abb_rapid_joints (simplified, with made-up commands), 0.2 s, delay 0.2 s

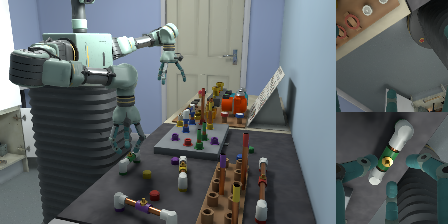R joints 88 62 -99 121 -126 97 31, 403 -306 72, 0 0 -100, -100 1 0, 45, tips 0 -30 147, 26 15 147, -26 15 147. L joints 112 68 -97 135 -113 115 -61, 334 302 216, 0 0 -100, 0 -100 0, 142, tips 0 82 147, 71 -41 147, -71 -41 147. Torso joints 326. Base. Camera 857 -1140 441, -33 91 -25, 94 34 0
T_ROB_R: MoveAbsJ [87.8,62.2,-99.5,121.2,-126.5,97.2,30.7], v10, fine, tool0;
T_ROB_R: g_MoveTo 44.9;
T_ROB_R: Set_thumb [0.0,-30.4,146.8];
T_ROB_R: Set_index [26.4,15.4,147.0];
T_ROB_R: Set_middle [-26.3,15.3,146.9];
T_ROB_L: MoveAbsJ [111.9,68.0,-97.1,134.7,-113.1,114.9,-61.5], v10, fine, tool0;
T_ROB_L: g_MoveTo 142.1;
T_ROB_L: Set_thumb [0.0,82.0,146.6];
T_ROB_L: Set_index [71.1,-41.0,146.5];
T_ROB_L: Set_middle [-71.1,-41.0,146.5];
Set_torso [326.1];
Set_base [0.0,0.0,0.0];

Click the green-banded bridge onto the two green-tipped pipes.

T_ROB_R: MoveAbsJ [86.4,62.0,-99.6,120.6,-127.1,95.6,31.3], v30, fine, tool0;
T_ROB_R: Set_thumb [0.0,-30.5,146.8];
T_ROB_R: Set_index [26.3,15.4,147.0];
T_ROB_R: Set_middle [-26.3,15.2,147.0];
